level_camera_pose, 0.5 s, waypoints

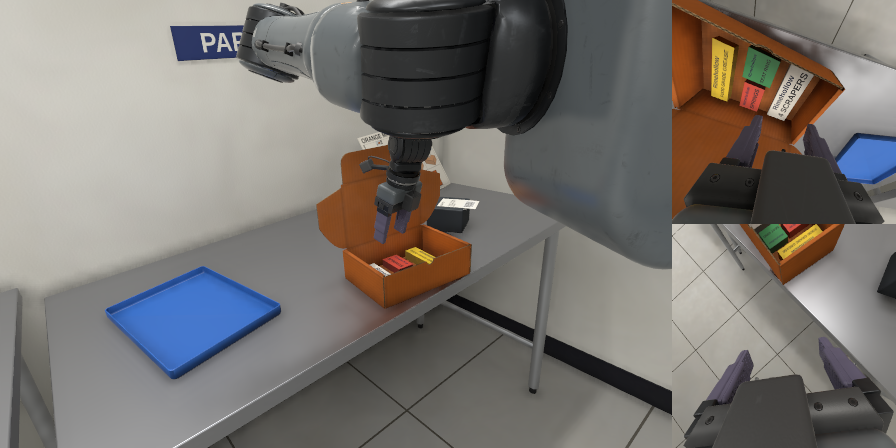R 474 329 844, -49 87 -4, -8 0 100, 94. L 93 344 809, -19 96 20, -73 0 -68, 60. Base. Camera 490, -3 36 93, 100 9 0
R619582461451587496492500600094 L523586452481596520427500432060 B500500500

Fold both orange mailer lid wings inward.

R618582461451587497492500600094 L523586453481596520427500432060 B573400619
